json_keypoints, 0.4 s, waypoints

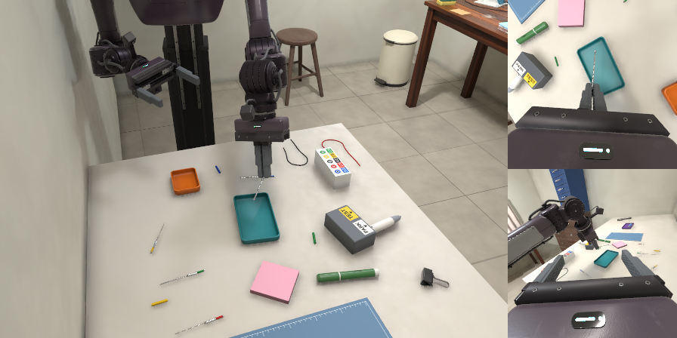R 484 -2 217, 71 70 -11, 69 -72 -9, 110. L 680 183 103, 38 1 -92, -45 -87 -20, 3. Base. Camera 1415 78 673, -79 9 -60, 11 99 -1
{"right": {"points": [398.6, -85.6, 230.5, 438.9, 44.5, 223.0, 528.6, -48.8, 211.3]}, "left": {"points": [633.7, 181.6, 213.8, 674.6, 173.1, 100.7, 684.9, 193.0, 105.3]}, "base": [0.0, 0.0, 0.000]}

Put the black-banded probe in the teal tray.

{"right": {"points": [398.4, -84.8, 230.3, 438.7, 45.4, 223.0, 528.5, -47.9, 211.4]}, "left": {"points": [644.8, 173.5, 203.5, 687.6, 155.0, 92.5, 693.5, 174.6, 93.4]}}
